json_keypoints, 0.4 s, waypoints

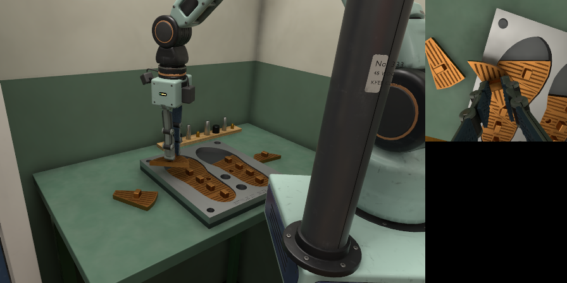R 348 354 949, 0 -1 -100, 94 -33 0, 19. Base. Camera -376 280 1284, 92 -3 -39, -1 -100 5
{"arm": {"points": [347.9, 355.2, 1068.9, 329.1, 360.9, 948.8, 366.3, 347.8, 948.9]}, "base": [0.0, 0.0, 0.000]}

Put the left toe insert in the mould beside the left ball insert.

{"arm": {"points": [401.3, 357.4, 1069.0, 388.3, 352.1, 948.9, 415.1, 362.1, 949.0]}}
